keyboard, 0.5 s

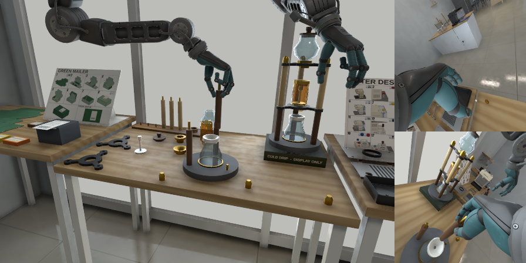R 71 133 799, 6 100 0, 100 -6 0, 13, tips 15 33 124, 24 62 125, 6 60 125, -10 43 56. L 361 72 646, -1 100 0, -45 0 89, 69, tips 15 -5 125, 24 -89 126, 6 -89 125, -10 -40 66. Base. Camera 1146, 0 32 95, 100 -1 0

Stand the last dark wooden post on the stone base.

R> d28 f80 s51 e15 x13 L> x1
